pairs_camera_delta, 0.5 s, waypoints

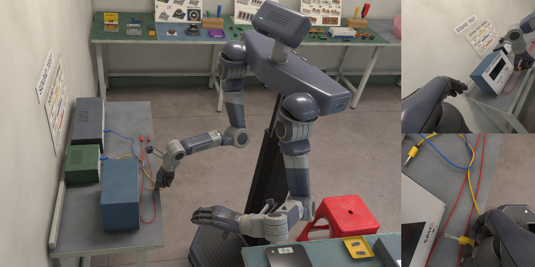R -199 253 1535, -37 93 -1, -8 -2 100, 0, tips 18 37 106, 18 59 107, 6 45 63, -10 43 55, -22 42 51. L 34 299 1147, -47 55 69, 77 64 1, 96, tips 15 12 123, 21 -106 124, 4 -106 125, -13 -107 122, -28 -104 102. Base. Camera 1198, 9 -78 -62

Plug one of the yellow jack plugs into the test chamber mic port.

R: position x=-2 y=+1 z=+1 rotation rx=+0.0 ry=+0.0 rz=+0.2 grip=-1 thumb thumb_x=+1 thumb_y=+8 thumb_z=-5 index index_x=+1 index_y=-8 index_z=-3 middle middle_x=+0 middle_y=+1 middle_z=-1 ring ring_x=+0 ring_y=+0 ring_z=+0 little little_x=+0 little_y=+0 little_z=+0 | L: position x=+0 y=+0 z=+0 | base forward=+0 left=+0 turn_left=+0.0
